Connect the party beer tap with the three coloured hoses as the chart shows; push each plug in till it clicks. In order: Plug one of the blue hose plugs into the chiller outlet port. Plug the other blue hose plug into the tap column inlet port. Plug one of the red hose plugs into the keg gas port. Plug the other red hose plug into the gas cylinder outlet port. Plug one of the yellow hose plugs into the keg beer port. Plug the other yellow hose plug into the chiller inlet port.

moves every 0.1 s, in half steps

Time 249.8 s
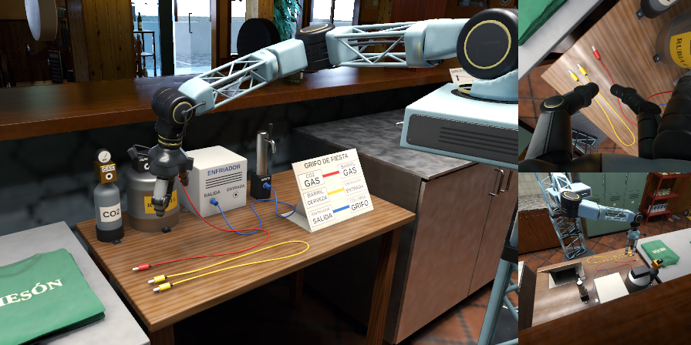C521 R436631519486599507505494600019t500478675i530623659m500520678r470625657e538530576

R477586467493464487500
R473592492495464488500e468562455
R473594512495464488500e477562460
R474590527495464488500e478560458
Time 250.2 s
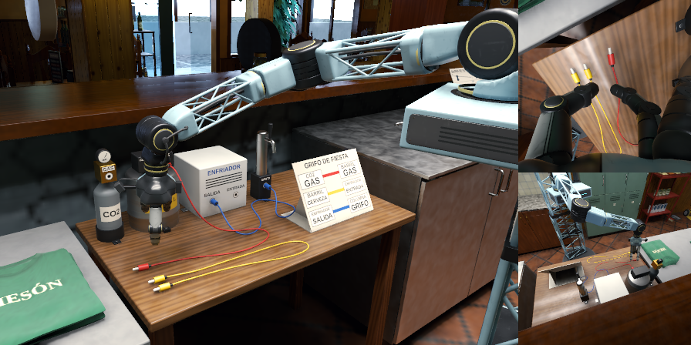C521 R431650515495600500478498597019t500478675i530623659m500520678r470625657e531541566

R475578532496468491500e478548461
R480562528498474492500e482540463
R488540518500482496500
R495516509
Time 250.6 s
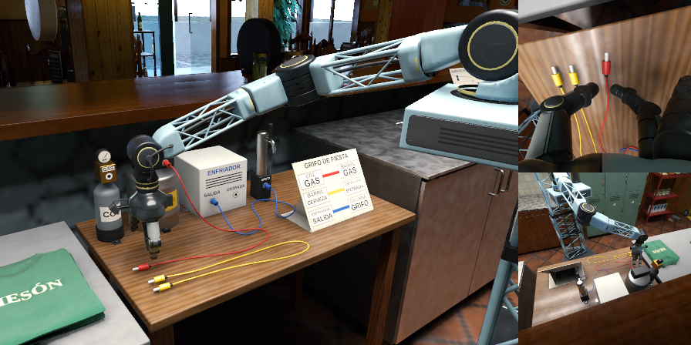C521 R427664520502600497459504591019t500478675i530623659m500520678r470625657e527550558

hold
hold
hold
hold
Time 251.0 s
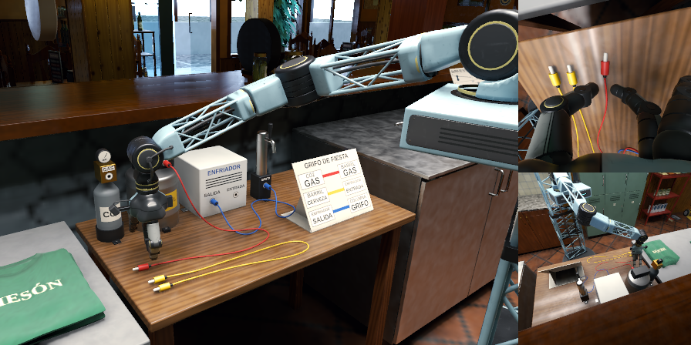C521 R427664521502600498458503591019t500478675i530623659m500520678r470625657e527550559

R490510494
R481520489
R477530487
R483532490499500502500
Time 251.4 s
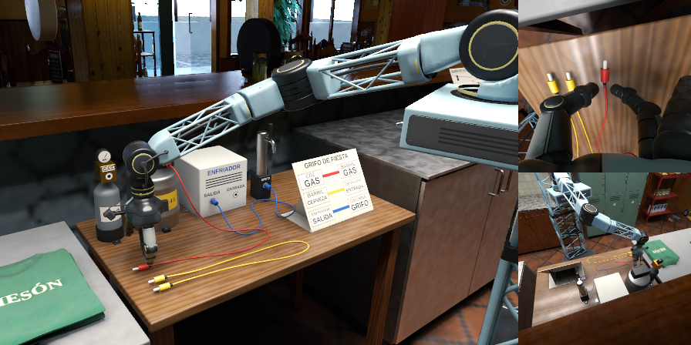C521 R424668519502600498459503591019t500478675i530623659m500520678r470625657e524552554

R491532495
R495528497
R498522499
R500516500
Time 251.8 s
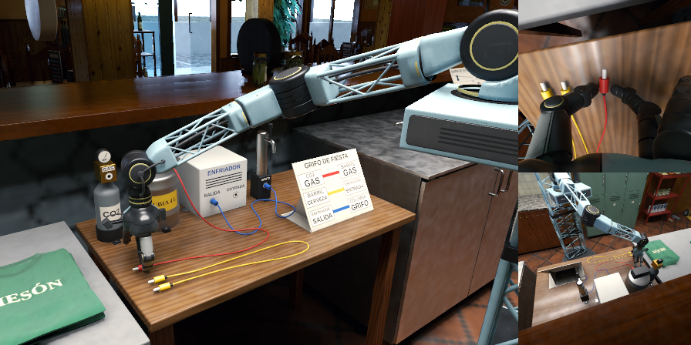C521 R423674518501600497459503591019t500478675i530623659m500520678r470625657e523556550

hold
R501504498m500501501
Rm500502501
hold
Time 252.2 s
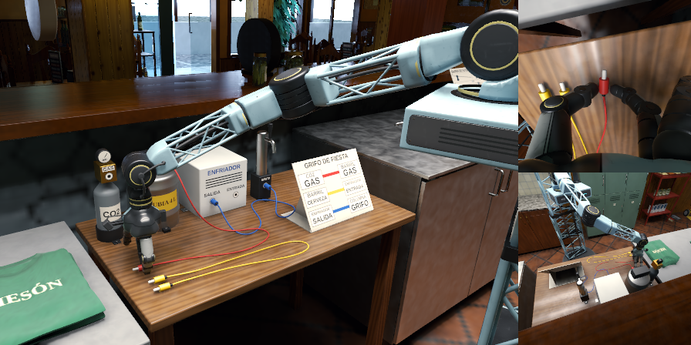C521 R423674518501600497459503591019t500478675i530623659m500520677r470625657e523556550

Rt500500501i500502498m500500501
Rt500504501m500497501
hold
Rt500505500m500496500
Rt500502499m500497499
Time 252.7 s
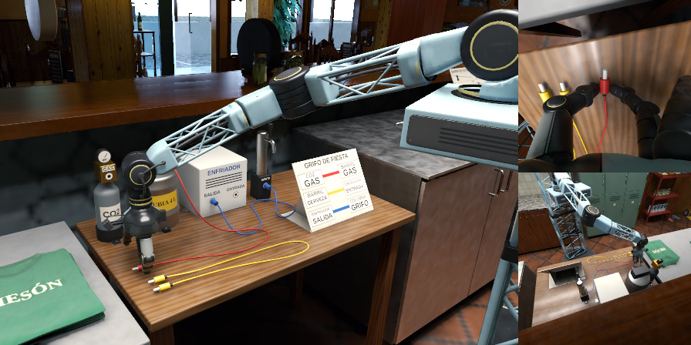C521 R423674518501600497459503591014t500480676i530622659m500518678r470625657e523556550

Rt500504498i500500499m500493498r500497502
Rt500507497i500496503m500489496r500493506
Ri500493506m500489496r500493506
Rt500507497i500494505m500489496r500492506
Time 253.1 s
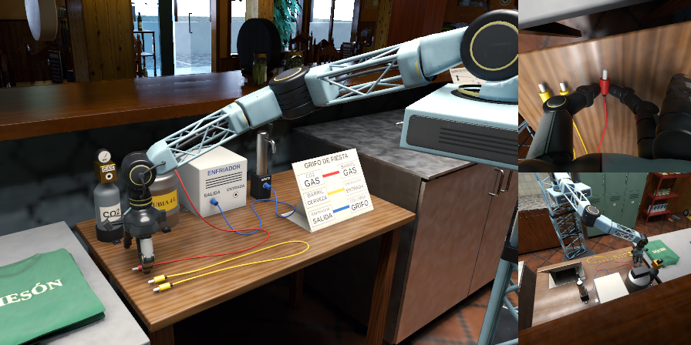C521 R423674518501600497459503591012t500481675i530614666m500517677r470618662e523557550

Ri500495503r500492506
Ri500496503r500492506
Rt500507498i500498502r500492505
Rr500492505
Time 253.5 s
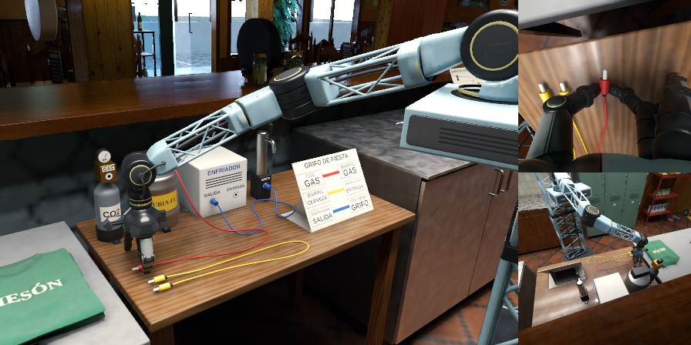C521 R423674518501600497459503591012t500481675i530608670m500517677r470608670e523557550

R501500498r500492505
R504480497i500498501r500492504
R506454494500502500500i500496502
R507424492500512500500
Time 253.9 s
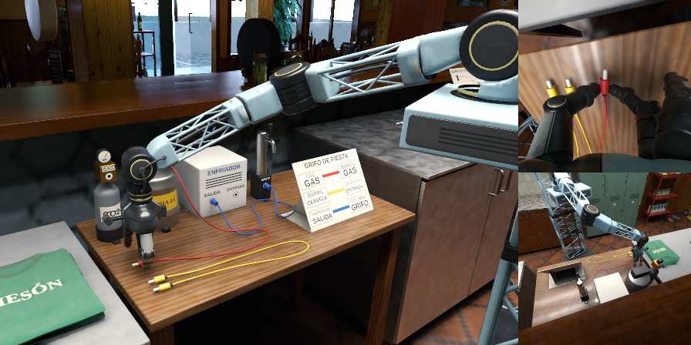C521 R423668517501600497460503592012t500482676i530605672m500517677r470599674e524554552

R509404491498524499500i500495502r500495502e513452539
R509394491497532501500i500495503
R513390498497538501500i500494503
R517392514497540498500
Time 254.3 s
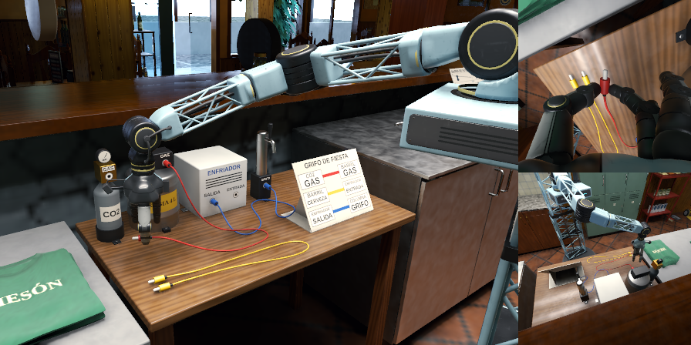C521 R426646516499600497483503598012t500482676i530599675m500517677r470595676e527542561

R522398535497540498500
R525412558497540498500i500497501
R529424576497542498500e550466558
R530434585497542498500
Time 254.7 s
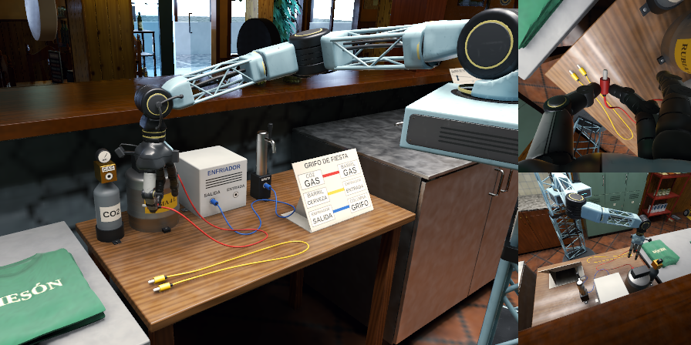C521 R431629529498600495512505599012t500482676i530595676m500517677r470595676e535532573

R533436589497540498500
R533436589498540499500
R531434588497540501500
R532436586497540501500
